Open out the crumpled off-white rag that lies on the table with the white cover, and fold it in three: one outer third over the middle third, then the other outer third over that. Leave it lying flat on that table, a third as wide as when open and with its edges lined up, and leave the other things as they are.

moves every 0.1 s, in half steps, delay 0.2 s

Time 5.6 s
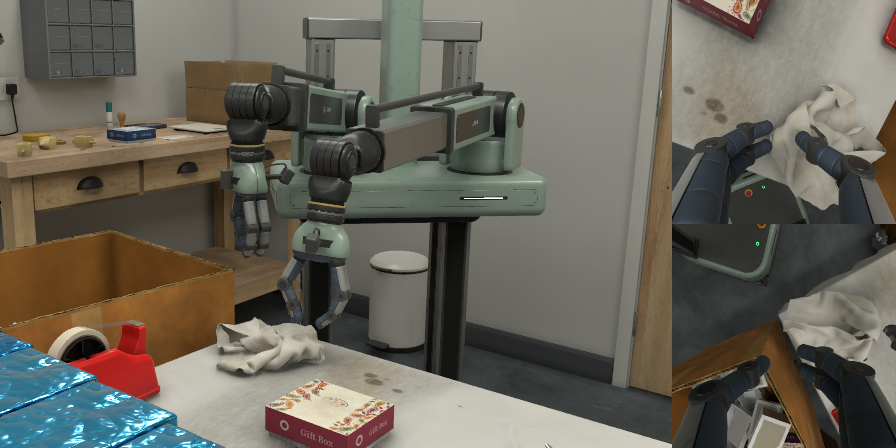C513 R463589584500600500549500413029t500476646i512522647m488522647e471530608 L493606546487597480404493526024t500521646i512480646m488480646e513546580

R485498506 L478498498486548492500
R487498505 L477498496484548491500
R487498505 L478500498484548491500
R487498505 L478498498484548491500
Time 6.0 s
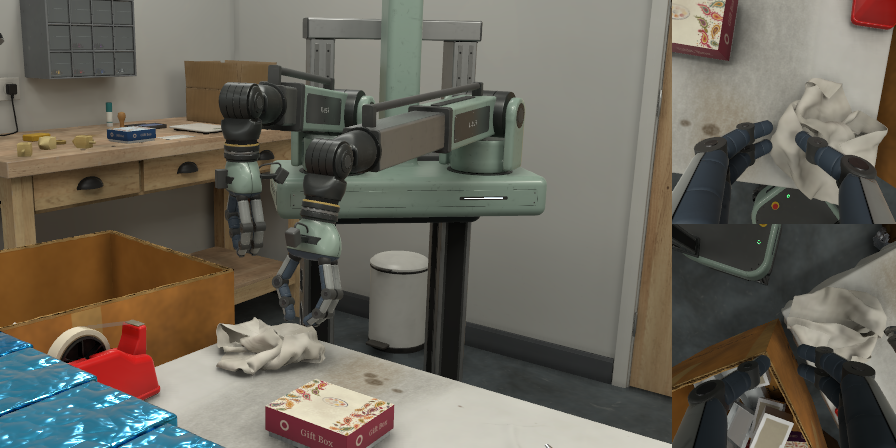C513 R461589585500600500549500413029t500476646i512522647m488522647e469530609 L489606545485596476414499552024t500521646i512480646m488480646e511546582

R487498505 L478498498484546491500
R487498505 L478498498484546491500
R487498505 L479498495484546491500
R487498505 L480498497484548491500
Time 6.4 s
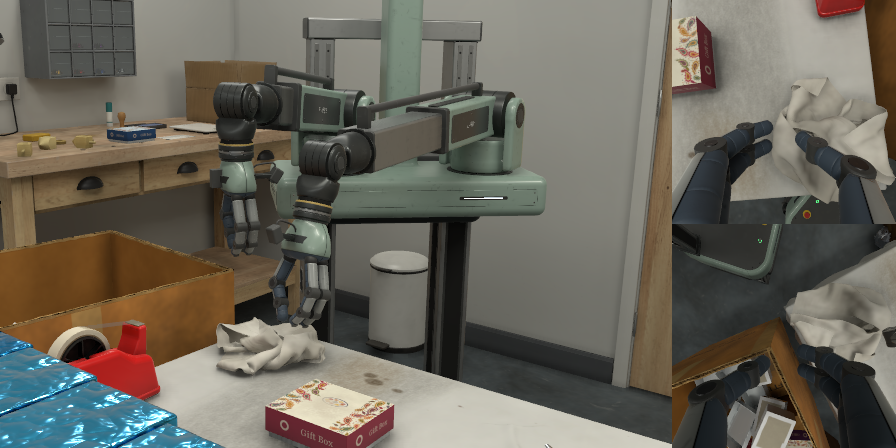C513 R458589586500600500549500413029t500476646i512522647m488522647e467530609 L485606545483594472431509572024t500521646i512480646m488480646e509547584

R487498505 L479498495484548491500
R487498505 L478498498484548491500
R487498505 L477500496484548491500
R487498505 L477500496483548489500
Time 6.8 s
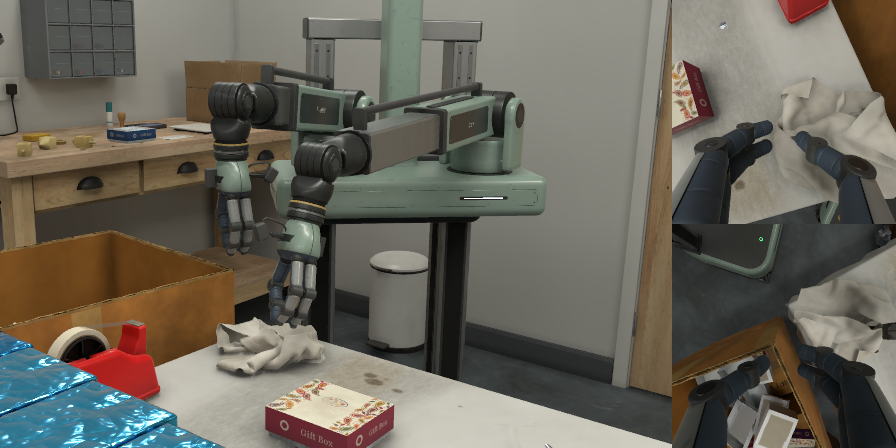C513 R456589587500600500549500413029t500476646i512522647m488522647e465530610 L482606544480593468453519586024t500521646i512480646m488480646e507548585

R487498505 L477506496483546489500
R485498506 L476510497482546487500
R485498506 L476516497481546486500
R483498507 L476518497481546486500
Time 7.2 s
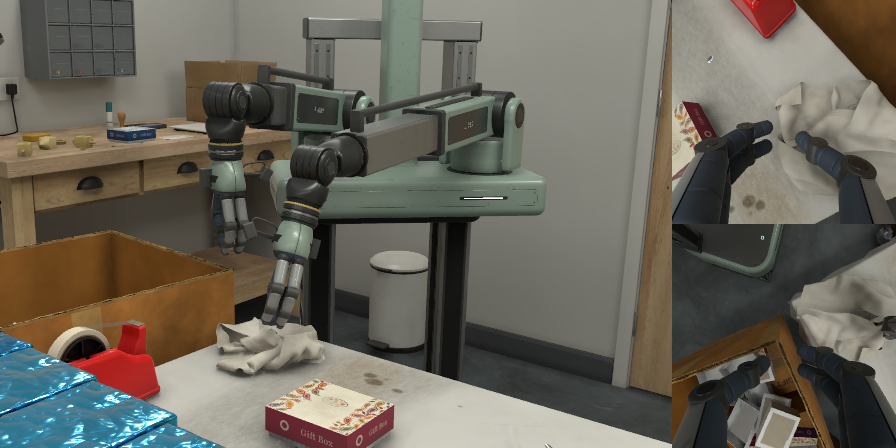C513 R454589587500600500549500413029t500476646i512522647m488522647e463530611 L478606544476591465478530593024t500521646i512480646m488480646e506549586

R485496506 L477518496482544485500
R485496506 L477518496482544485500
R485498506 L476518497480544484500
R484498504 L476520497480544484500
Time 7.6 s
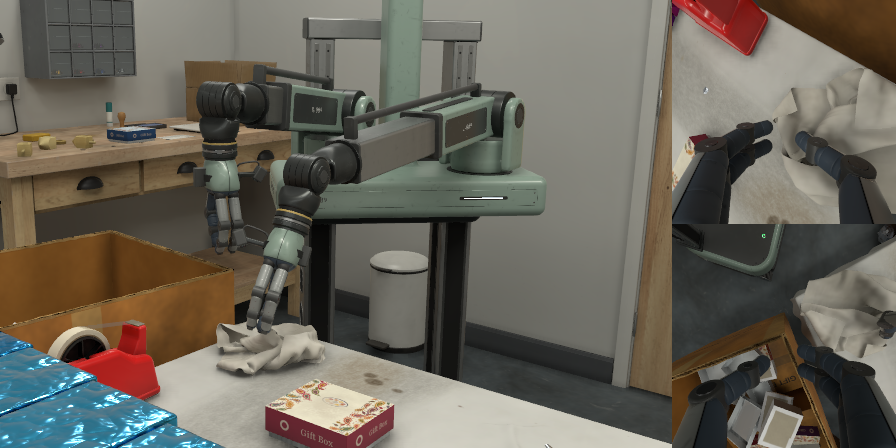C513 R451589588500600500549500413029t500476646i512522647m488522647e461530611 L474609543474589462505540592024t500521646i512480646m488480646e503552587

R484498504 L476520497480544484500
R484498504 L476518497482544485500
R487498505 L480516497484538488500
R489498504 L483512498488532491500
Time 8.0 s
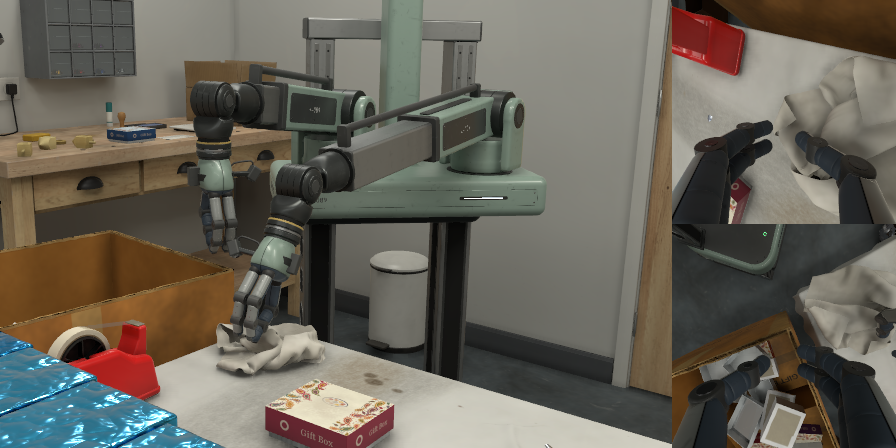C513 R448589589500600500549500413029t500476646i512522647m488522647e459530612 L470613542473587459530548583024t500521646i512480646m488480646e500556588

L490508499492520493500
hold
L500500500
hold
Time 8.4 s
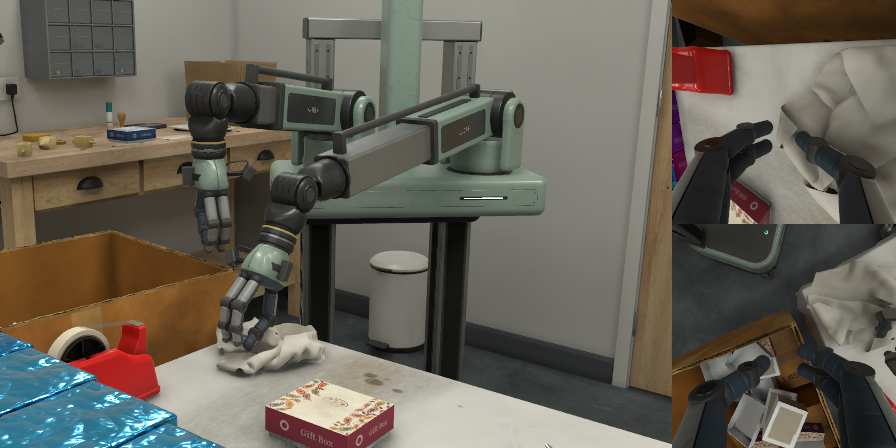C513 R446589590500600500549500413029t500476646i512522647m488522647e457530612 L467615542470586458548551571024t500521646i512480646m488480646e499559588

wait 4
L502508499
L502518499
L502528499
L501528497
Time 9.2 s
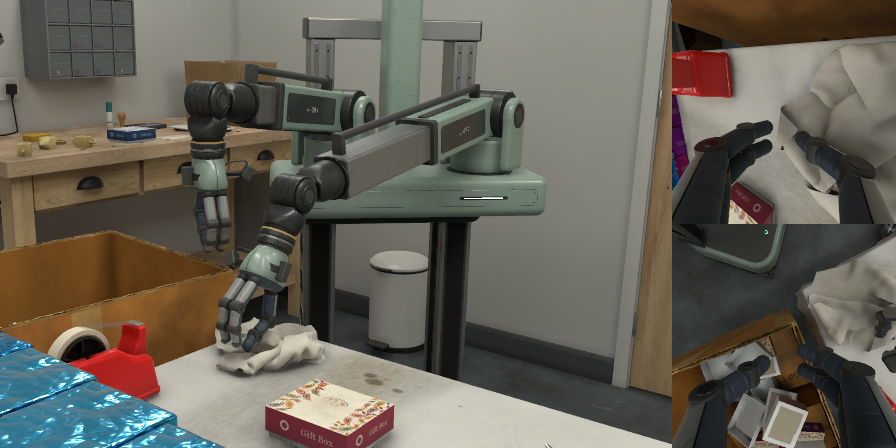C513 R446589590500600500549500413029t500476646i512522647m488522647e457530612 L466615542471586458549551570024t500521646i512480646m488480646e499559588

L495522491
L491516487
L491508487
hold
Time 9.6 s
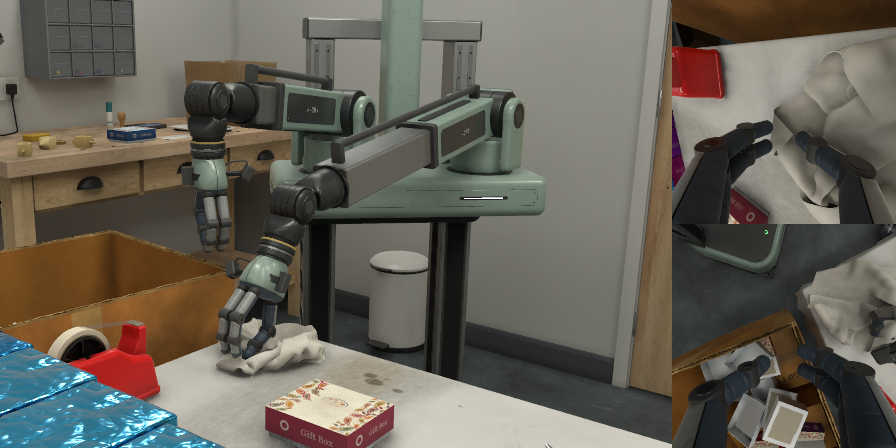C513 R446589590500600500549500413029t500476646i512522647m488522647e457530612 L466620541471586458549551570024t500521646i512480646m488480646e498563587

Lt500502500
hold
Lt500503500
Lt500503501
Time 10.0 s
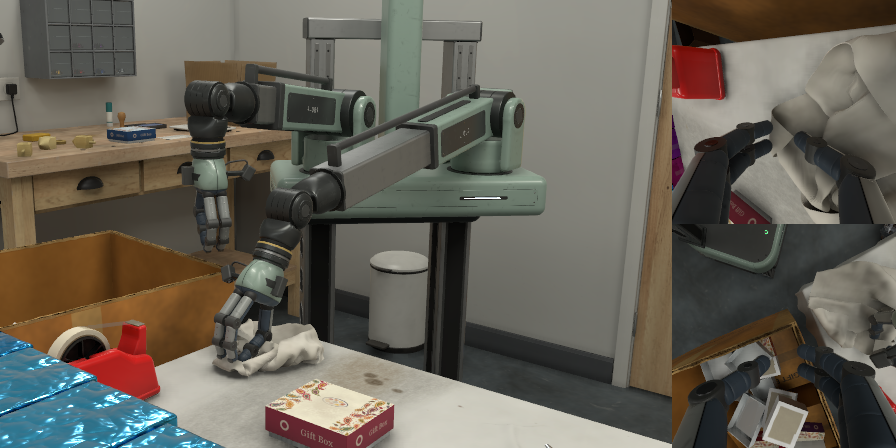C513 R446589590500600500549500413029t500476646i512522647m488522647e457530612 L465621540471586458549551570023t500520645i512480646m488480646e497564586

Lt500498501i500504500m500504500
hold
Lt500497501i500504500m500504500
Lt500496500i500504500m500504500
Lt500496500i500504500m500504500
Lt500496500i500504500m500504500
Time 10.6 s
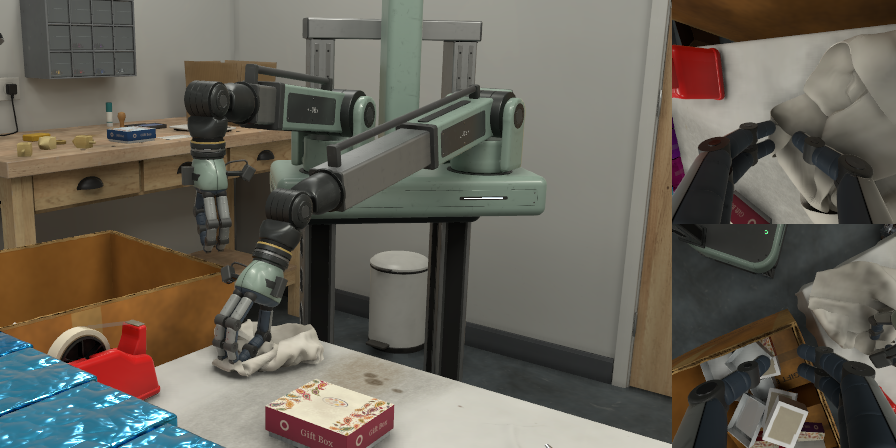C513 R446589590500600500549500413029t500476646i512522647m488522647e457530612 L465621540471586458549551570017t500517645i512483646m488483646e497564586

Lt500496500i500504500m500504500
Lt500496500i500504500m500504500
Lt500496500i500504500m500505500
Lt500496500i500505500m500505500
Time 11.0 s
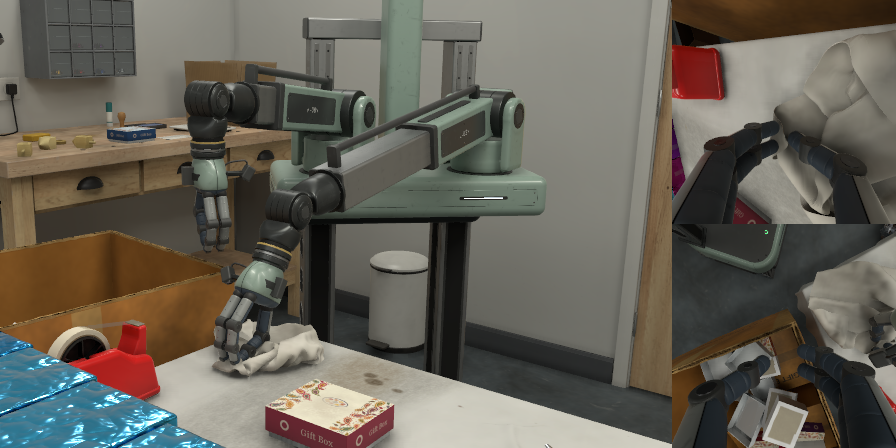C513 R446589590500600500549500413029t500476646i512522647m488522647e457530612 L465621540471586458549551570008t500512645i512488646m488487646e497564586

Lt500496500i500505500m500505500
Lt500496500i500505500m500505500
Lt500496500i500505500m500505500
Lt500496500i500505500m500505500
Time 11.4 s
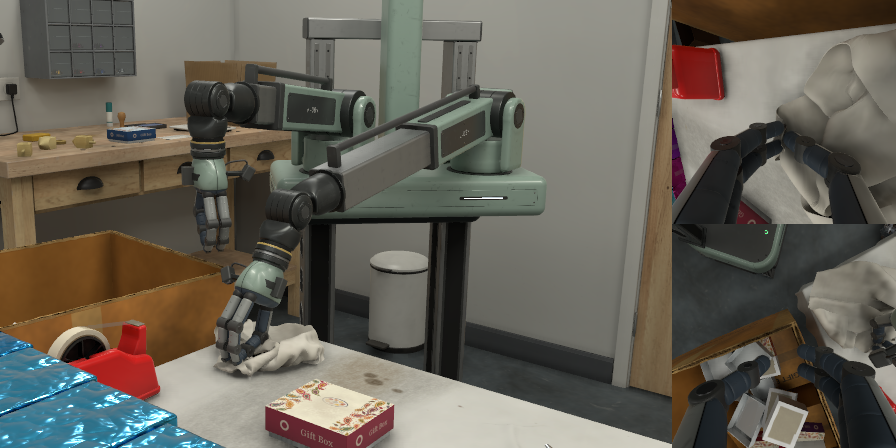C513 R446589590500600500549500413029t500476646i512522647m488522647e457530612 L465621540471586458549551570000t500508645i512493647m488493647e497564586

Lt500495500i500506500m500506500
Lt500492497i500507497m500507497
Lt500479488i500518491m500517491
Lt500468478i500527484m500526484
Lt500466476i500529482m500527483
Lt500470478
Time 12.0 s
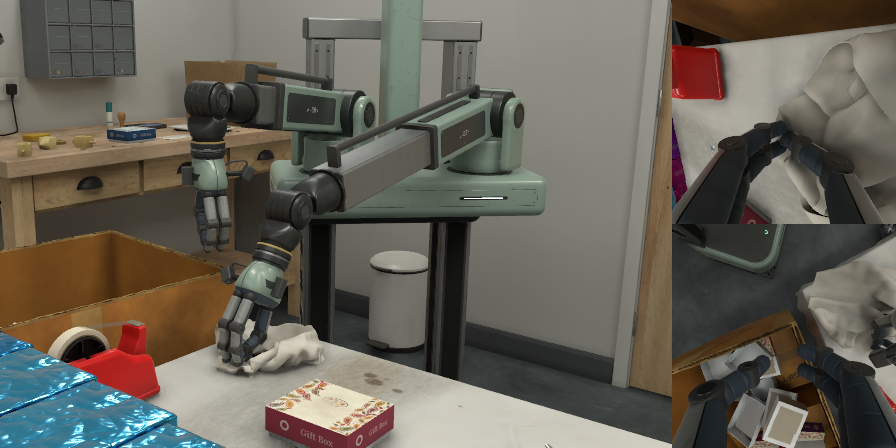C513 R446589590500600500549500413029t500476646i512522647m488522647e457530612 L465621540471586458549551570000t500505646i512496648m488497647e497564586

Li500527483
Lt500473480
hold
hold
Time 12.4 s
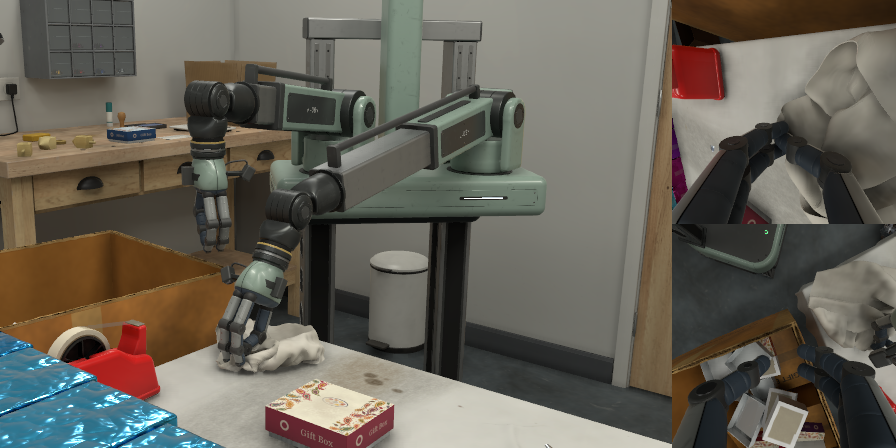C513 R446589590500600500549500413029t500476646i512522647m488522647e457530612 L465621540471586458549551570000t500499643i512497647m488500646e497564586

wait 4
L504484500498500501500
L506470499
L511456499496500502500
L511450499
L511450499497500504500
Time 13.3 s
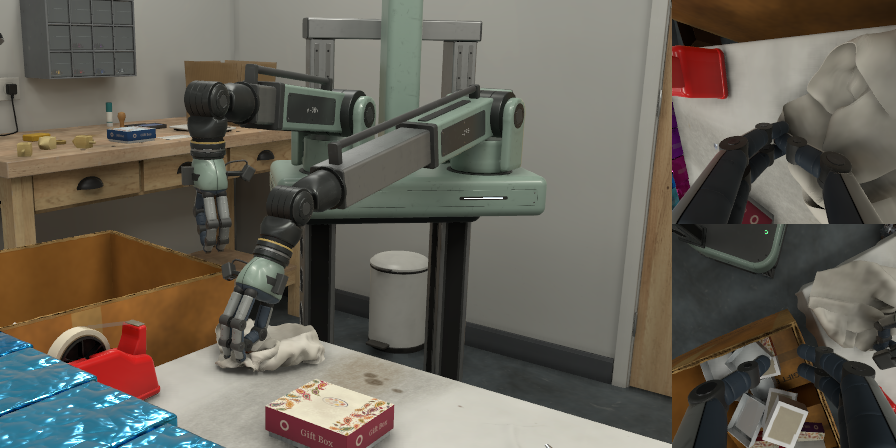C513 R446589590500600500549500413029t500476646i512522647m488522647e457530612 L465619540470585457549552570000t500499643i512497647m488500646e498563586

L508454498
L506468499
hold
hold
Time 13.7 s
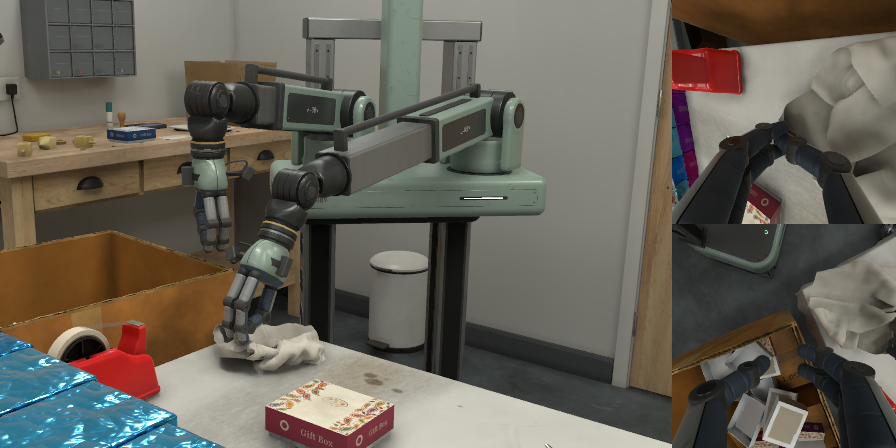C513 R446589590500600500549500413029t500476646i512522647m488522647e457530612 L467612539469585456549553569000t500499643i512497647m488500646e499557587

L502496499
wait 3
R507498496500504500500 L517484493
R510498490500508500500 L532468483
R518498483500514500500 L554452470502500499500
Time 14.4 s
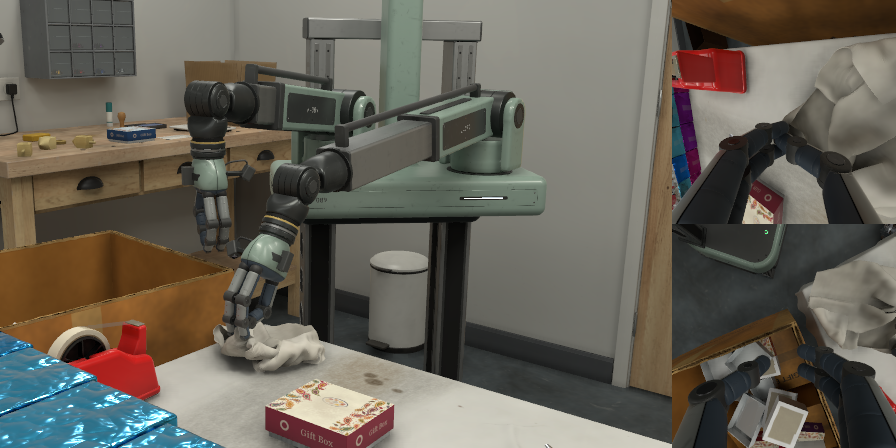C513 R446589590500600500549500413029t500476646i512522647m488522647e457530612 L467610539469584456549554569000t500499643i512497647m488500646e500556586

R522498477500518500500 L568442463503500496500
R527500474500520500500 L583444459
R529500473500520500500 L592452459502500495500
R529502475500518500500 L599464460500498496500
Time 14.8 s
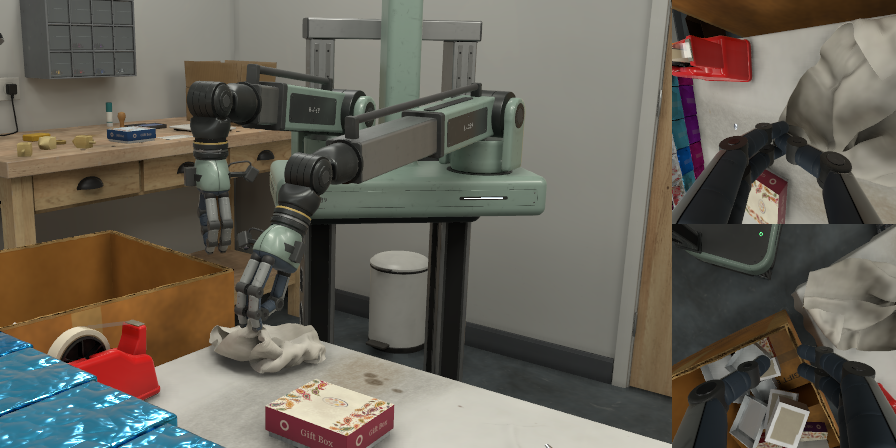C513 R448589588500600500543500410029t500476646i512522647m488522647e459530610 L473604536470585457549553569000t500499643i512497647m488500646e505550583

R529502475500518500500 L601470460499498494500
R529504475500516500500 L601476460499498494500
R529504475500516500500 L603480459499498494500
R529506473500516500500 L603490459499498494500
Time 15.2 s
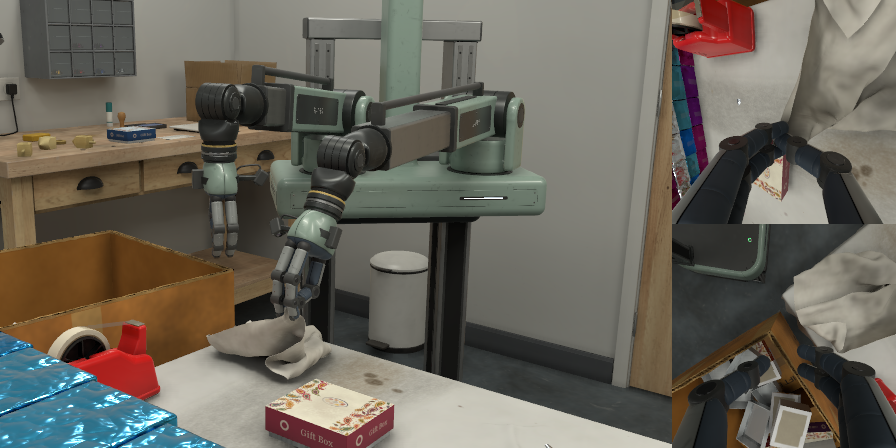C513 R452589583500600500534500406029t500476646i512522647m488522647e462531606 L488598529472586457550551570000t500499643i512497647m488500646e517544578

R527506474500516500500 L605498458501498493500
R527508474500516500500 L605508458501498493500
R528510476500514500500 L603512459501498493500
R524508478498512501500 L592514463501498493500
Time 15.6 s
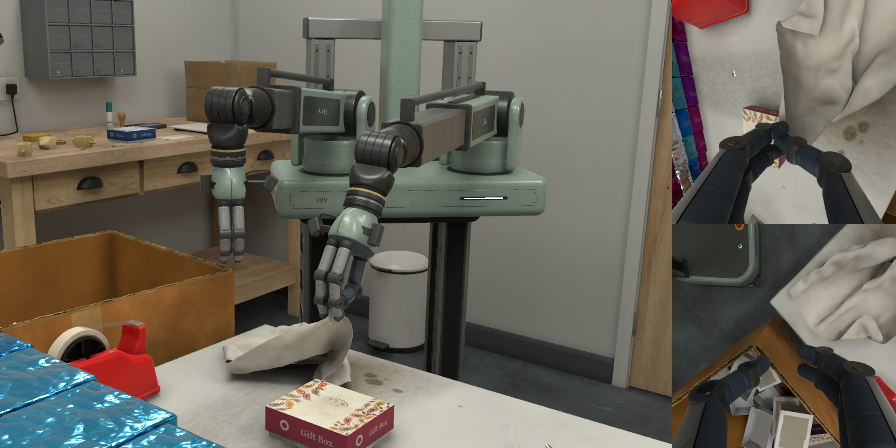C513 R457590579500600500525500403029t500476646i512522647m488522647e465532602 L504596522475587457551550570000t500499643i512497647m488500646e529542572

R520508482498510501500 L577510469
R514504488 L550506479
R508502493500504500500 L528502489
R504498498 L510500497
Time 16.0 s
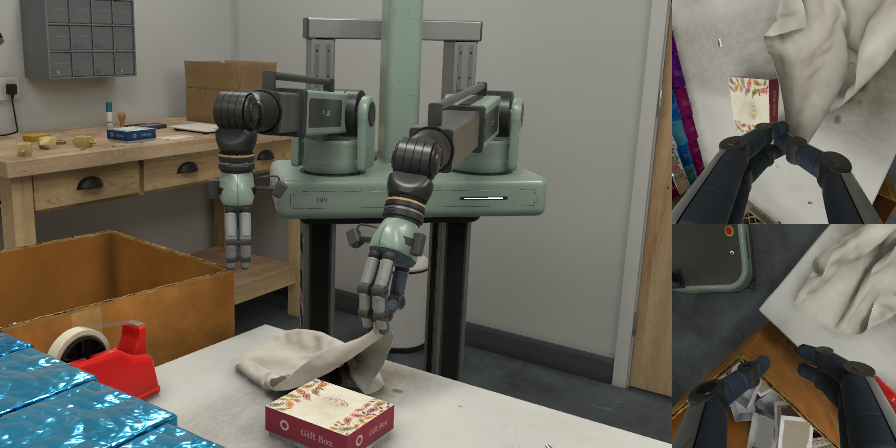C513 R461592575500600500518500402029t500476646i512522647m488522647e468533599 L520598516479588457552547571000t500499643i512497647m488500646e540544567

hold
hold
hold
hold
hold
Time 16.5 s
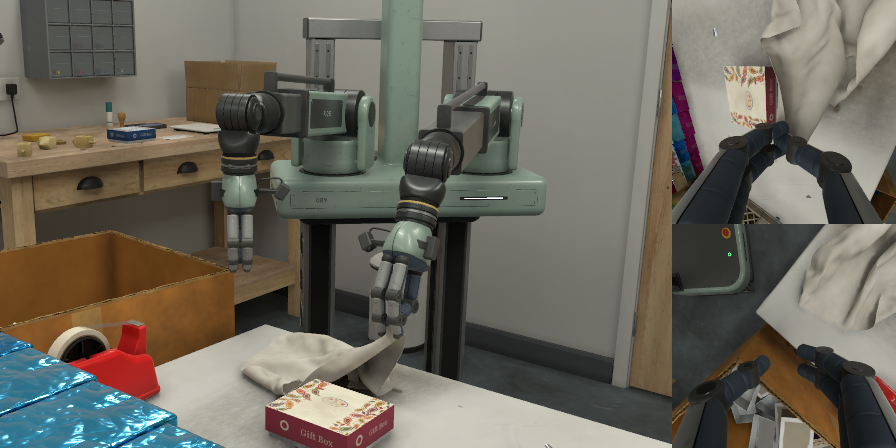C513 R461592574500600500516500401029t500476646i512522647m488522647e469533598 L523599515480588457552547571000t500499643i512497647m488500646e542544565

R499498503
hold
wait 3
R509500479500492500500t500503499i500497499m500497499 L505498502
R519504455500484500500t500510497i500492498m500492498 L512496505502500499500
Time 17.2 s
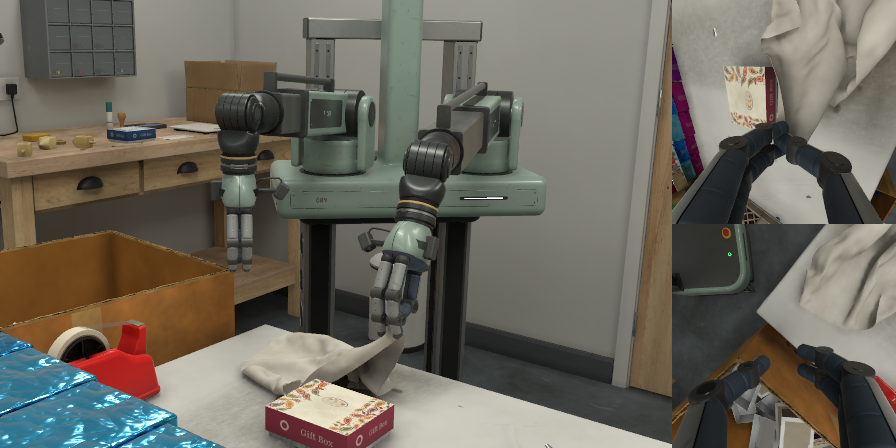C513 R461592575500600500516500401029t500476646i512522647m488522647e469533599 L523599515480588457552547571000t500499643i512497647m488500646e542544565

R531510424500472500500t500504499i500496499m500496499 L518494508504500500500
R539514401500462500500t500510497i500492498m500492498 L524494510
R544516385500456500500t500501500i500499500m500499500 L526492511505500502500
R547518378499452498500t500497502i500502501m500502501 L529494511505502502500
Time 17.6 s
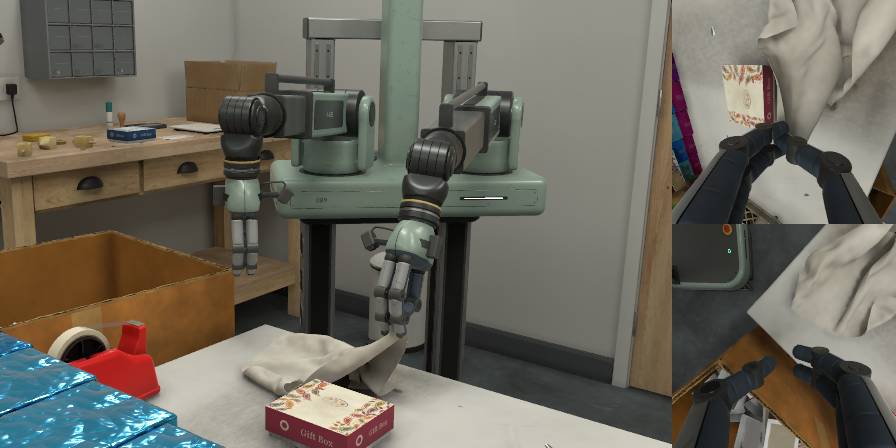C513 R464593567500600500526500403018t500483644i512517646m488517646e470534593 L525598516480588458553546571000t500499643i512497647m488500646e543544565

R549522377497452499500 L529492511507502501500
R550528379496452500500 L529492511507502501500
R551534381491452500500 L527492512509500500500
R551540385487452500500 L529492511510500501500
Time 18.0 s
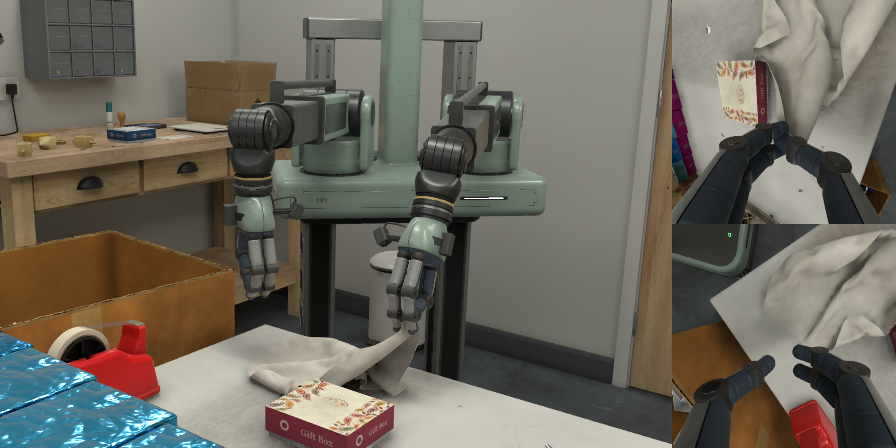C513 R471597548500600500549500413020t500481645i512518646m488518646e475536575 L529597517479590461553544572000t500499643i512497647m488500646e547542566

R551544390484454500500 L529494511510500501500
R549542393484456500500 L529494511510502501500
R543538408487462500500 L525494512509502500500
R534530424488468500500 L521494509
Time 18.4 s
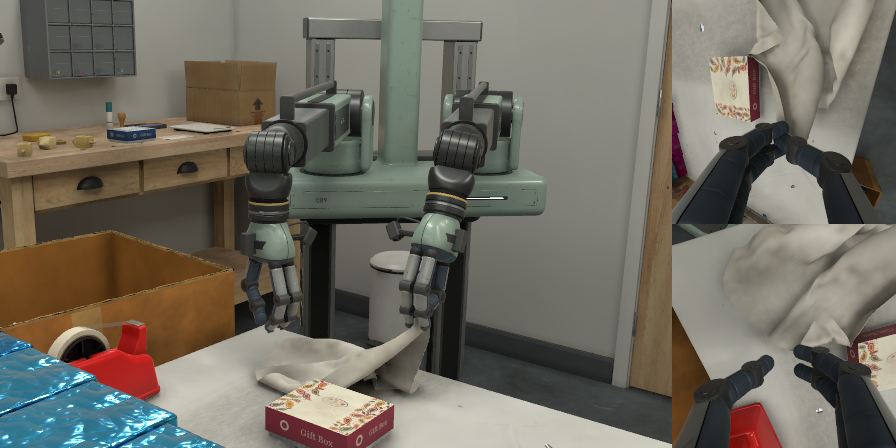C513 R479603529500600494570495429021t500480646i512518646m488518646e481541560 L533597519478591465553541575000t500499643i512497647m488500646e551541565

R522518454491480500500 L513494507504500500500
R512508475 L506496503
R505502493
hold
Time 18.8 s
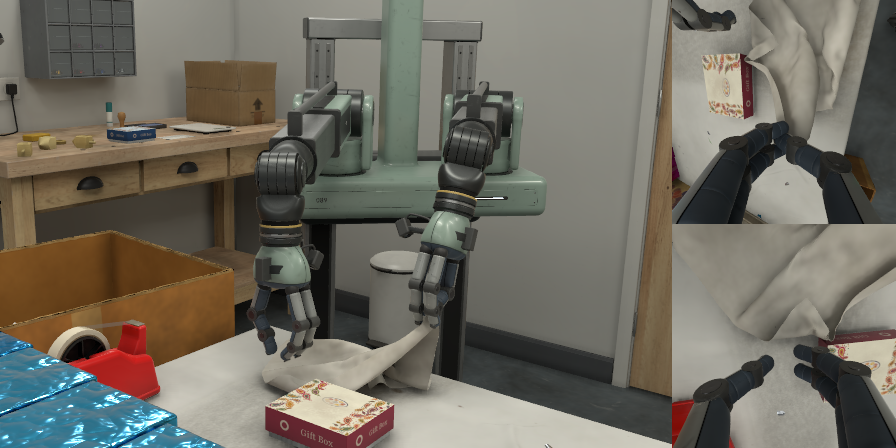C513 R484608518502599489581492442021t500480646i512518646m488518646e485546550 L536596521478593469553538576000t500499643i512497647m488500646e554540564

hold
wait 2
R498496526504504500500 L496504493496500502500
R498496554507508501500 L490512482492500502500
R497496586513512502500 L485520472488500502500
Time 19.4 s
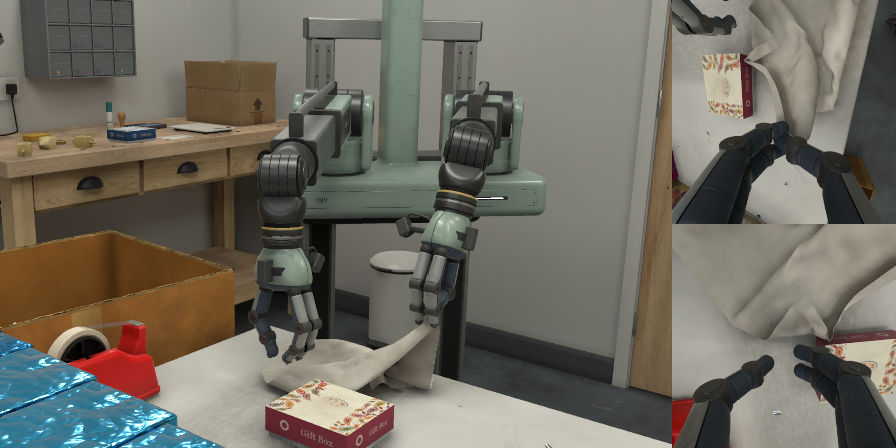C513 R485609517502599488582491443021t500480646i512518646m488518646e486547549 L536596521478593469553538576000t500499643i512497647m488500646e554539564

R497498607514516501500 L481526465484500504500
R496500618517518502500 L479534461480498504500
R494504622514522501500 L478540460478498505500
R489512622512526500500 L477556462477498504500
